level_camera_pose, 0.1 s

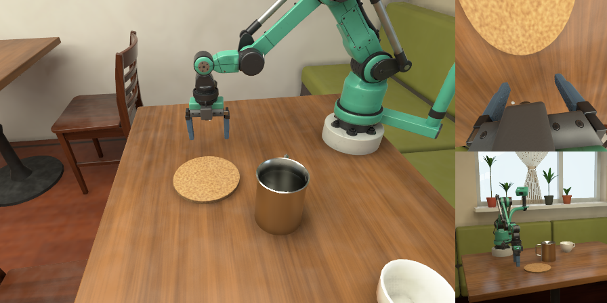R -56 390 590, 0 100 0, -100 0 -1, 76. Camera 439, -1 60 80, 100 2 0
R486598398500600500400500499076

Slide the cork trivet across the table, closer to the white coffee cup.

R485599394500600500400500497076
